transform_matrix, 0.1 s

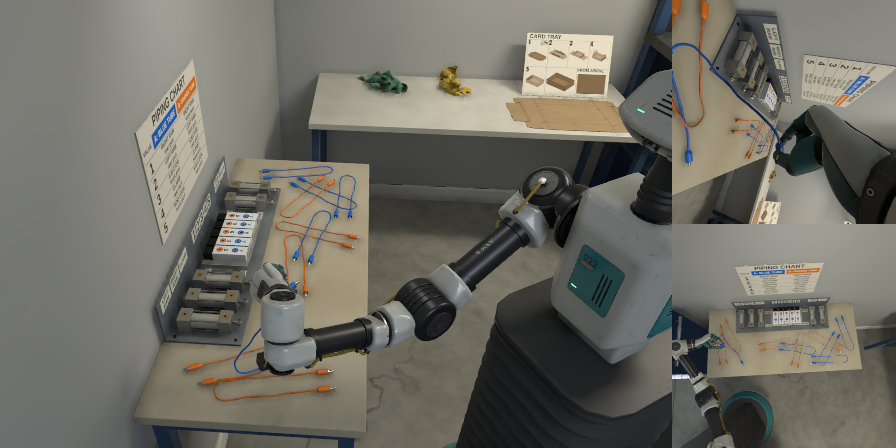R 512 -357 1090, -69 -44 -57, 54 -84 0, 3, tips 16 35 124, 16 59 125, 7 46 62, -10 43 56, -22 42 51. Base. Camera 770 372 1864, -36 -70 -61, -90 44 2
matrix: 0.484 0.536 -0.692 0.512 0.303 -0.844 -0.442 -0.357 -0.821 0.004 -0.571 1.090; gripper: 0.003; thumb: 0.016 0.035 0.124; index: 0.016 0.059 0.125; middle: 0.007 0.046 0.062; ring: -0.010 0.043 0.056; little: -0.022 0.042 0.051
base: 0.000 0.000 0.000

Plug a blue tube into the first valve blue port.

matrix: 0.416 0.655 -0.631 0.524 0.356 -0.756 -0.549 -0.345 -0.837 0.004 -0.548 1.152; gripper: 0.000; thumb: 0.016 0.044 0.122; index: 0.017 0.050 0.122; little: -0.021 0.041 0.052
